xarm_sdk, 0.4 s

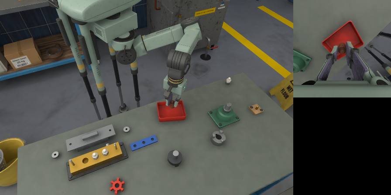R 610 -40 952, 0 0 -100, -96 -27 0, 22. Base. Camera 958 -509 1670, -48 43 -77, 68 73 -2
arm.set_servo_cartesian([609.8, -39.5, 952.2, 179.8, 0.1, -74.4])
arm.set_gripper_position(155)
base.move(0.0, 0.0, 0.0)

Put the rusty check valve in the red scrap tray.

arm.set_servo_cartesian([609.4, -40.4, 927.2, 179.9, 0.1, -74.4])
arm.set_gripper_position(118)
